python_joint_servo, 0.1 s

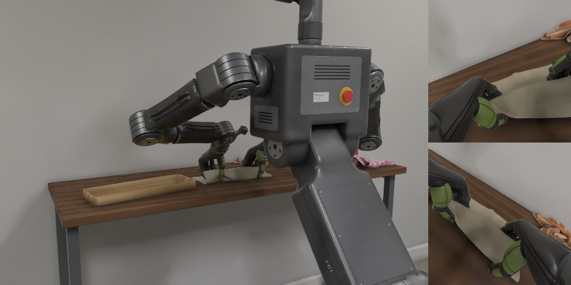R joints 31 41 -57 118 24 -65 60, 432 -86 20, -1 25 -97, 99 16 3, 66, tips 15 6 124, 21 87 125, 4 88 126, -13 88 121, -27 90 109. L joints 58 34 -91 115 16 -79 107, 450 56 19, 10 -22 -97, -97 -22 -5, 22, tips 13 -24 125, 21 -60 125, 4 -62 126, -13 -65 122, -28 -57 109. Torso joints 405. Base. Camera -835 729 376, 88 -45 -16, -46 -89 0
right.servo_j([0.541, 0.711, -0.992, 2.064, 0.417, -1.130, 1.053])
right.gripper.move(0.066)
right.move_thumb(0.015, 0.006, 0.124)
right.move_index(0.021, 0.087, 0.125)
right.move_middle(0.004, 0.088, 0.126)
right.move_ring(-0.013, 0.088, 0.121)
right.move_little(-0.027, 0.090, 0.109)
left.servo_j([1.020, 0.585, -1.595, 2.010, 0.276, -1.378, 1.861])
left.gripper.move(0.022)
left.move_thumb(0.013, -0.024, 0.125)
left.move_index(0.021, -0.060, 0.125)
left.move_middle(0.004, -0.062, 0.126)
left.move_ring(-0.013, -0.065, 0.122)
left.move_little(-0.028, -0.057, 0.109)
torso.move(0.405)
base.move(0.000, 0.000, 0.000)

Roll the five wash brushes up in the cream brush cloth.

right.gripper.move(0.065)
right.move_index(0.021, 0.085, 0.126)
right.move_middle(0.004, 0.087, 0.125)
right.move_little(-0.027, 0.089, 0.109)
left.servo_j([1.019, 0.584, -1.595, 2.009, 0.274, -1.380, 1.864])
left.gripper.move(0.007)
left.move_thumb(0.015, -0.029, 0.124)
left.move_middle(0.004, -0.060, 0.125)
left.move_ring(-0.013, -0.064, 0.122)
left.move_little(-0.027, -0.058, 0.109)
